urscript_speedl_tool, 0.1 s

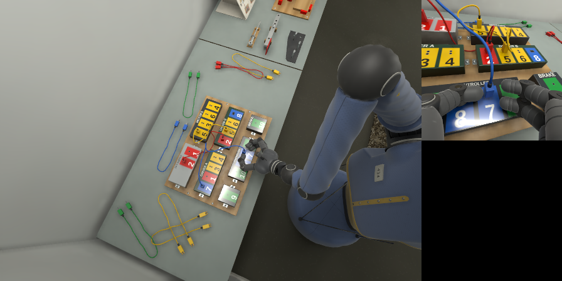R 100 1095 315, -57 62 53, 60 -12 79, 26, tips 0 -25 159, 15 23 160, -15 24 160. Base. Camera 2005, -5 95 32, 100 5 0

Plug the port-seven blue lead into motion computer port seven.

speedl(in_tool([-0.004, 0.004, -0.002, -0.08, -0.09, 0.08]), a=5)
rq_move(212)
set_thumb([0.000, 0.000, 0.000])
set_index([0.000, 0.000, 0.000])
set_middle([0.000, 0.000, 0.000])
set_base([0.000, 0.000, 0.00])
